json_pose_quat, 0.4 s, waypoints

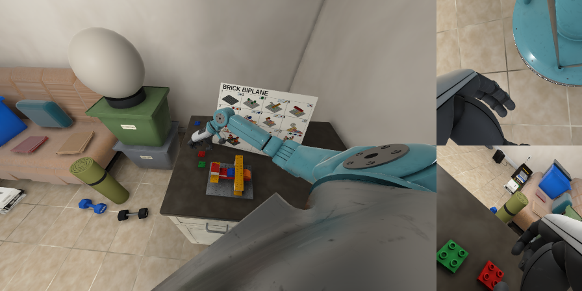R 516 -233 948, -1 1 -100, 65 76 0, 27, tips 17 18 106, 16 76 108, 6 43 74. L -75 280 553, -69 6 -72, -73 -3 69, 52, tips 15 -13 124, 21 -80 125, 4 -80 125. Base. Head -34 49. Camera 96 -44 1493, 54 -37 -75, -57 -82 0
{"right": {"position": [0.516, -0.233, 0.948], "rotation": [0.004, -0.347, -0.938, -0.003], "gripper": 0.027, "thumb": [0.017, 0.018, 0.106], "index": [0.016, 0.076, 0.108], "middle": [0.006, 0.043, 0.074]}, "left": {"position": [-0.075, 0.280, 0.553], "rotation": [0.237, 0.658, -0.655, -0.287], "gripper": 0.052, "thumb": [0.015, -0.013, 0.124], "index": [0.021, -0.080, 0.125], "middle": [0.004, -0.080, 0.125]}, "base": [0.000, 0.000, 0.000], "head": [-0.602, 0.849]}

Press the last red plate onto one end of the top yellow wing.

{"right": {"position": [0.517, -0.233, 0.939], "rotation": [0.001, -0.348, -0.938, -0.003], "gripper": 0.028, "thumb": [0.016, 0.018, 0.106]}, "left": {"position": [-0.076, 0.280, 0.553], "middle": [0.004, -0.081, 0.125]}}
